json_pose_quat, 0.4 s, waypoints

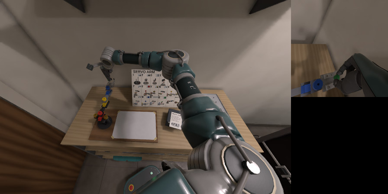R 717 -72 245, -1 0 -100, 98 19 -1, 3, tips 15 34 124, 16 59 125, 7 45 63, -10 42 56, -22 42 51. Base. Head -29 50. Camera 123 -40 684, 56 -31 -77, -49 -87 0
{"arm": {"position": [0.717, -0.072, 0.245], "rotation": [0.003, -0.635, -0.773, 0.001], "gripper": 0.003, "thumb": [0.015, 0.034, 0.124], "index": [0.016, 0.059, 0.125], "middle": [0.007, 0.045, 0.063], "ring": [-0.010, 0.042, 0.056], "little": [-0.022, 0.042, 0.051]}, "base": [0.000, 0.000, 0.000], "head": [-0.507, 0.871]}

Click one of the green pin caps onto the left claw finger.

{"arm": {"position": [0.730, -0.063, 0.229], "rotation": [-0.001, -0.621, -0.784, 0.001], "gripper": 0.000, "thumb": [0.017, 0.046, 0.120], "index": [0.018, 0.049, 0.122], "little": [-0.021, 0.041, 0.051]}, "head": [-0.506, 0.872]}
